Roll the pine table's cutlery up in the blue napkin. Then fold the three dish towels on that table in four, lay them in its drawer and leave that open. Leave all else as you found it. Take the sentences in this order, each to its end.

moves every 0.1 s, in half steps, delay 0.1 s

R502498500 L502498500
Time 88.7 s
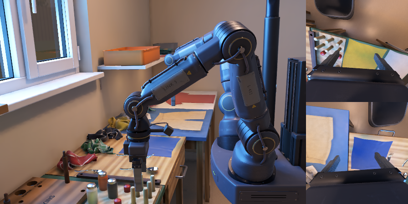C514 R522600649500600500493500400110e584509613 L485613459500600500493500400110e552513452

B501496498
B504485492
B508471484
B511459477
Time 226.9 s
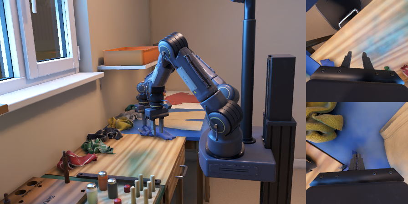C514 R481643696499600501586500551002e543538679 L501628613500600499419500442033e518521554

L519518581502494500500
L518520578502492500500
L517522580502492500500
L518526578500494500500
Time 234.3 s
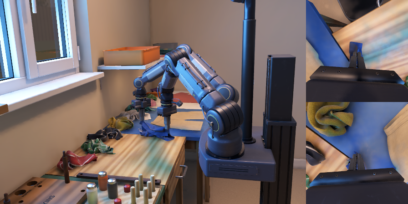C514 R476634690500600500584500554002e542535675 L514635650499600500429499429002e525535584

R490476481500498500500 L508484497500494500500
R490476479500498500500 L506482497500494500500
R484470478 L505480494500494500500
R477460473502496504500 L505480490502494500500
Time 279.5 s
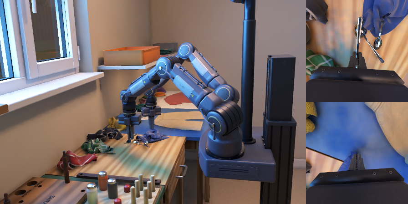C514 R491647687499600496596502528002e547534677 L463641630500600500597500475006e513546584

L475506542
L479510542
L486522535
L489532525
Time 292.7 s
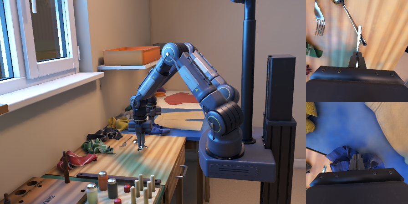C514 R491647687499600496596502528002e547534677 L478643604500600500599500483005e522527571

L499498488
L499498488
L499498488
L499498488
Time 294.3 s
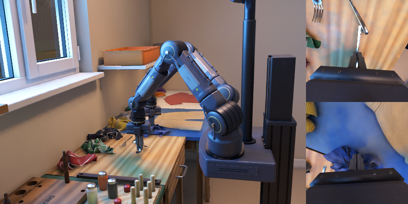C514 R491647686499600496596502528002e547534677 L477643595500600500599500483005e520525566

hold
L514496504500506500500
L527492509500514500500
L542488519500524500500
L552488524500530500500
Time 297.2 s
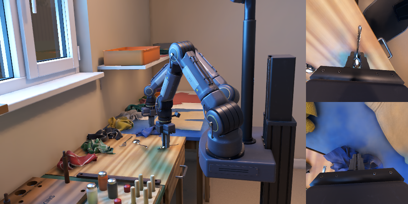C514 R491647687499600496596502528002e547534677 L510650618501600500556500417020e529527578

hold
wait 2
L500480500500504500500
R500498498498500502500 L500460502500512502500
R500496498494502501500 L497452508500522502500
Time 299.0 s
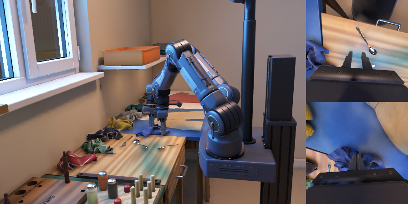C514 R491646687495598479598510519002e551537684 L507635632500600500479500402028e525527574

R500498500494504501500 L498496520500532500504
R500498498494504501500 L500496522500534500500
R500496498494504501500 L498496522500534500500
R500496498494504499500 L498496520500534500500
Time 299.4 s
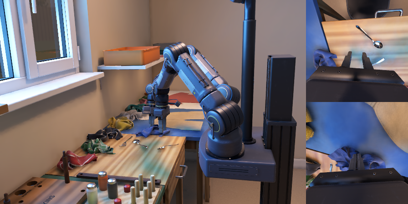C514 R490646687493596475598511515002e552538686 L506635637500600500455500411032e523530576

R500498498492504499500 L498498520500534500500
R500498498492504501500 L498498520502532500500
R500498500494506501500 L500500520502534500504
R500498500494506501500 L500498520502534500500
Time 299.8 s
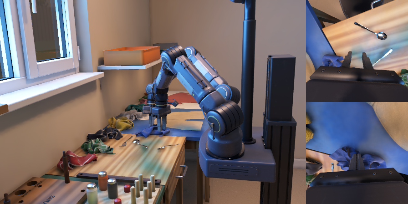C514 R490646687492595470599512511002e553540688 L506634642500600500434500425032e520533577

R500496498494504499500 L498498520502534500505
R500496498494504499500 L498500518502532500500
R500498500494504499500 L498500518502534500506e481520504
R500498500494504501500 L500500520504534500500
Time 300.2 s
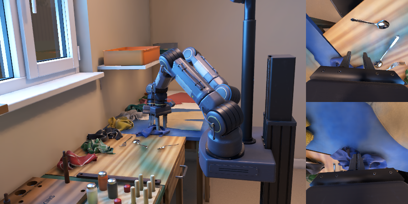C514 R490646687491593465599512508002e553541689 L505635646500600501417501444038e517537579

R500498498496504502500 L498502520506534501500
R502496498496504500500 L498502520506534501500
R500496498494504499500 L498502520506532501500
R500498500494504499500 L498504518506532501503
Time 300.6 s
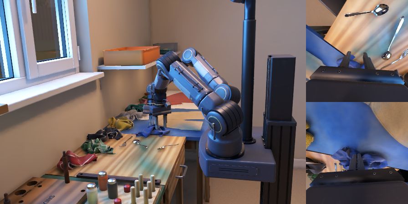C514 R490646687490592462599512504002e554542690 L505635651501600505406503467038e515540580

R500498500494504499500 L498504518506534501500
R500496498494506499500 L500504520508534501500
R500498498492506499500 L500504520508532501500
R500498498492506499500 L500506520510532501500
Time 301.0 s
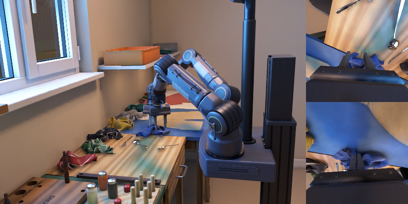C514 R490646688489590457599512500002e554544692 L504636656502599510400503492041e512544580

R500498500492506499500 L500508520510532501500
R500496498490508499500 L502510520510532503500
R502498498490508499500 L502512518510530503500
R502498498490508499500 L502520514510524501500
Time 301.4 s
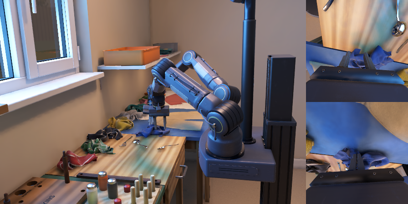C514 R489646688488587452599511494002e555546693 L504639661504599516401501517041e509548581

R500498498492506499500 L501526510510516501500
R500498498496504500500 L502520504506508501500
L502506500
hold
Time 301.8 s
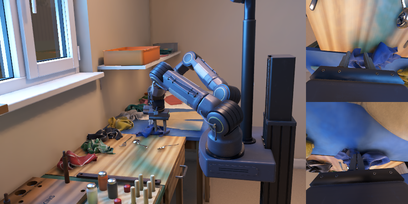C514 R489646688487585449599510490002e555548694 L504643663505598520403500524041e508551581

R502498498500500500500
hold
R500498498 L502504498
L502510498
L502516498
L502520500
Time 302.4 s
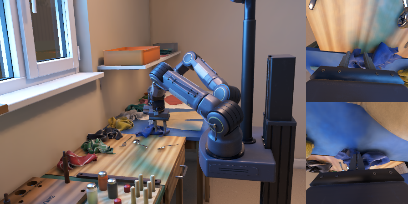C514 R489646688487585449599509490002e555548694 L504645663505598520403500524041e508552581

L502522500
L502520500
L502516498502502502500
L502512498
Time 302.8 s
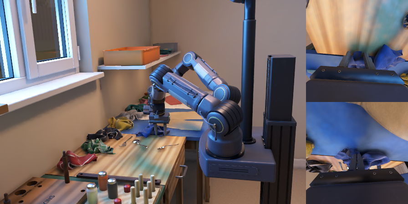C514 R489646688487585449599509490002e555548694 L504650663505598520403500524041e507554583

L502506498500500500500
hold
hold
hold
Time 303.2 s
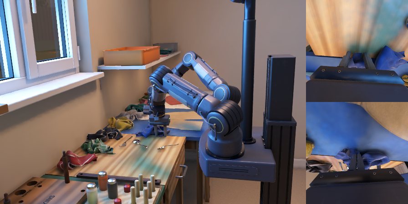C514 R489646688487585449599509490002e555548694 L505651663505598520403500525041e507555583

L502500498
L502500498500500500493
hold
hold
hold
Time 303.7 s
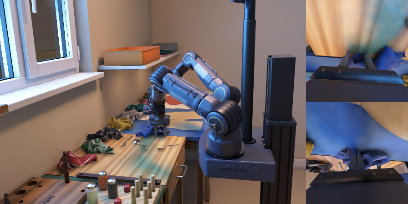C514 R489646688487585449599509490002e555548694 L505651663505598520403500525035e507555583

hold
L500500498
L500502498500500500490
L502502500500500500490
L500502500
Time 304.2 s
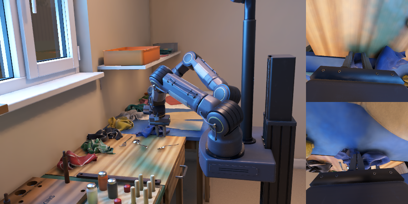C514 R489646688487585449599509490002e555548694 L505651663505598520403500525025e507555584

L500502500502500500503
L500502498502500500493
hold
L502502498500500500490
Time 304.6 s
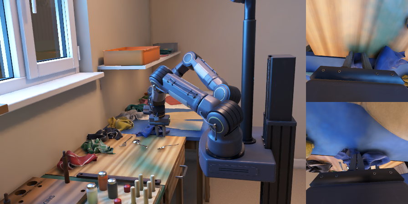C514 R489646688487585449599509490002e555548694 L504651663505598520403500525027e507555583

L502502498500500500490
L500500498500500500491
L502502498500500500493
L502502498500500500493
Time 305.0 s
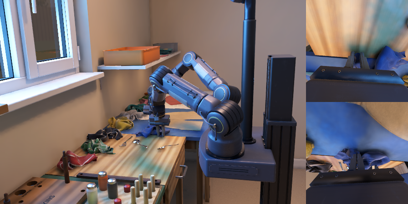C514 R489646688487585449599509490002e555548694 L504651663505598520403500525010e507555583

L502500498500500500504
L504500498500500500495
L504502498502500500495
L502502498502500500495
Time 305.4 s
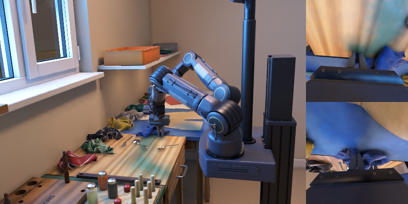C514 R489646688487585449599509490002e555548694 L504651663505598520403500524009e507555583

hold
L498500498
hold
L500502498
hold
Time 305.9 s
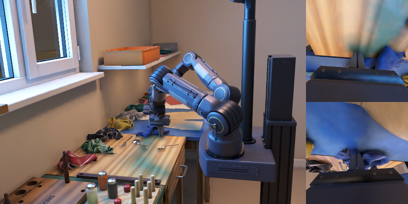C514 R489646688487585449599509490002e555548694 L505651663505598521403500524001e507555583

hold
L500500498
hold
L500502498
hold
hold
L500500498
hold
L500502498
hold
hold
L500500498
hold
L500502498
hold
hold
L500500498
hold
L500502498
hold
hold
hold
L500500498
hold
L500502498
hold
hold
L500500498
hold
L500502498
hold
hold
hold
L500500498
hold
L500502498
hold
hold
L500500498
hold
L500502498
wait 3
L500500498
hold
hold
R502496498502500498500 L500492496
R502492496506500499500 L501484494498500502500
R503488494510500499500 L501472490496500502500
R503486494512500497500 L504464486494502501500
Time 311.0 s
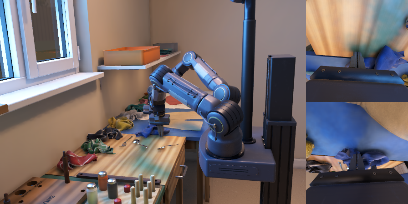C514 R489645688487586451599509491002e555545693 L505649663504598519403500524001e508552583

R505484494513500495500 L504464482494500501500
R505482492515500496500 L504466478494498501500
R505482490515500496500 L505468472494498501500
R505484489515500496500 L505472468492498501500
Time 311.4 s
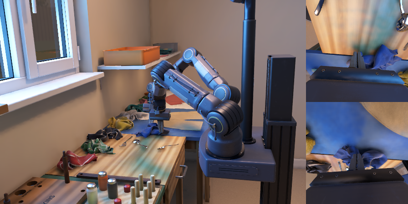C514 R490642687490591460599507491002e555539688 L505642659503599515403500524001e510547580

R505484489514500498500 L503474468492494501500
R505484487514500498500 L504478466494494501500
R506484485514500498500 L504480464494494501500
R506484485512500497500 L504484464494492501500
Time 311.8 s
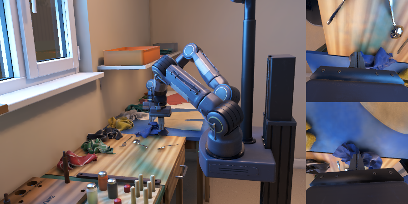C514 R491639684492595470600505492002e555533683 L506637652502599510402500521001e511541576

R505486489510500497500 L503488470496494500500
R505492490506500497500 L504492478496496500500
L502494486
R502498496 L503498494
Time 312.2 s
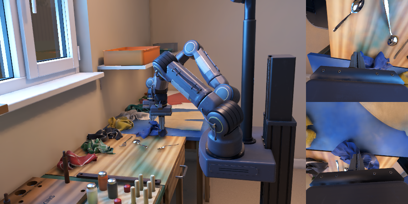C514 R492637682494597476600504492002e555531680 L506635646502600506401500516001e512538574

hold
hold
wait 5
R507488495504502500500 L501488488
R515480494508504499500 L500478478498502502500
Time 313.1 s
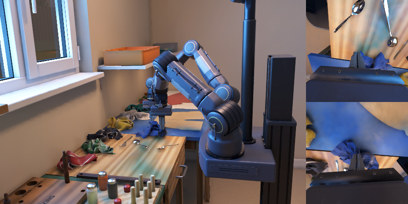C514 R492636682495597476600504492002e555530680 L506635646502600506401501516001e512538573

R521468490510504497500 L500466468496504502500
R525460489511504495500 L498460460496504502500
R526456487513506495500 L497456457496504502500
R524456484512506497500 L497454457494504501500
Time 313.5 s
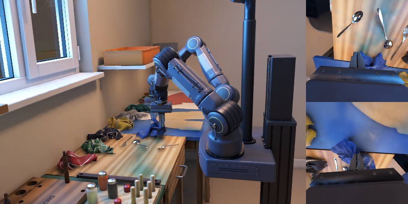C514 R496629680496599484599502489002e560523674 L506627639501600503402500519001e513531567

R522454484510504497500 L495452457
R520452484508504497500 L493452457498504500500
R520450482508504497500 L492452459
R518448482508506497500 L492450463498502500500
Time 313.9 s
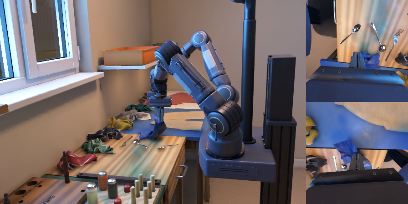C514 R501619677497600492599501486002e567516668 L504617630500600501402500522001e514525557

R517446478506504499500 L492450465500502502500
R515444475504504498500 L490450467500504500500
R513442473506504499500 L490450467
R511446471506504499500 L489452469500502500500
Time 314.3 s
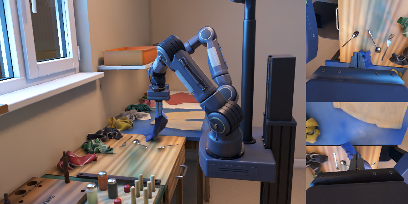C514 R504608673498600497598501482002e575512664 L502606623500600501403500523001e517521549

R510446467504504498500 L488452466
R508446467502504498500 L486452464
R502448466502504498500 L486454462
R498452466 L484456460500502500500
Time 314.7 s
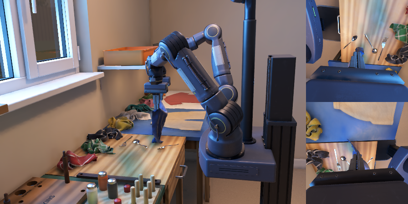C514 R506596666499600500598501480002e580510661 L499596616500600501403500524001e520517541

R496458463502502500500 L480460458
R492462461500504500500 L479462455
R490466459 L477466453
R489470457500502500500 L475470453
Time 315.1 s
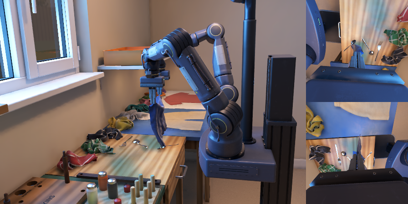C514 R504587658500600501597501477002e580509659 L494587607500600501403500525001e522515533

R487472454500502500500 L471472453
R487476454500502500500 L473476455
R488480460500502500500 L476480461
R491488473 L485488472
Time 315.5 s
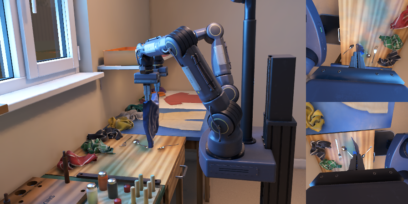C514 R501582649500600501597501476002e577509658 L488582597500600501403500525001e524514527

R496494485 L492492483
hold
hold
hold
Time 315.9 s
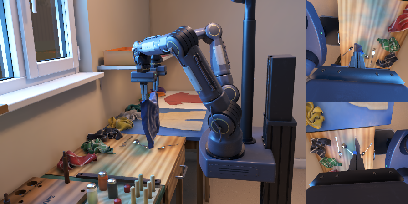C514 R500581646500600501597500476002e576509658 L486581594500600501403500525001e525514526

hold
L502500500
R502498500 L504500502
hold
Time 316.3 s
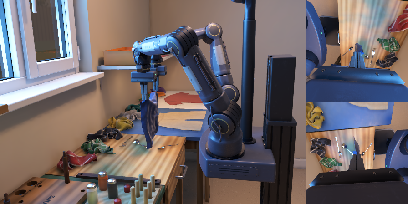C514 R500581646500600501597500476002e576509658 L486581594500600501403500525001e525514526

L502500500
R502500500
hold
hold
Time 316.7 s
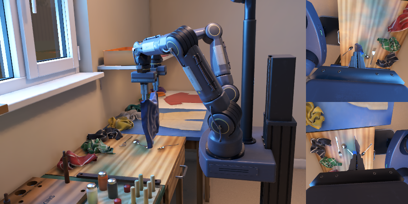C514 R500581646500600501597500476002e576509658 L486581595500600501403500525001e524514526

hold
hold
hold
hold
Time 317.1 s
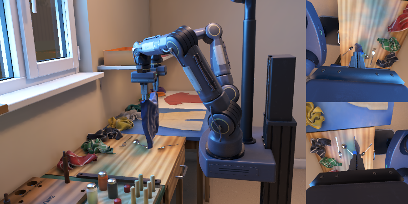C514 R500581646500600501597500476002e576509658 L486581595500600501403500525001e524514526

hold
hold
hold
hold
hold
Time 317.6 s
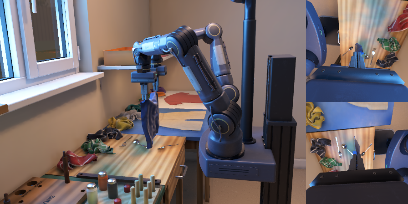C514 R500581646500600501597500476002e576509658 L486581595500600501403500525001e524514526

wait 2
R493498487 L494498485
R483496474500502500500 L483496470
R472496461 L471496455
R463496452 L462496446498498500500
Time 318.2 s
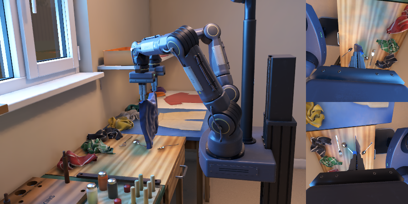C514 R496581642500600501597500475002e572510657 L482581589500600501403500525001e525514523

R458498445 L458496441
R456498447498500500500 L456496443
R455498449 L456496443
R455498451 L454498445
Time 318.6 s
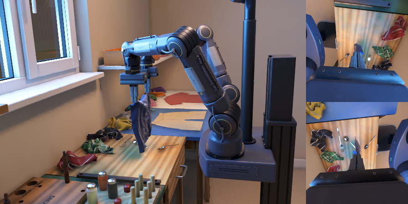C514 R486580631501600500597499475002e560512653 L473580577500600500403500524001e525514519

R453498451500500502500 L452498444e486512482
R453498451 L454498447
R453498453 L452498446498500502500
R453500455 L451498450
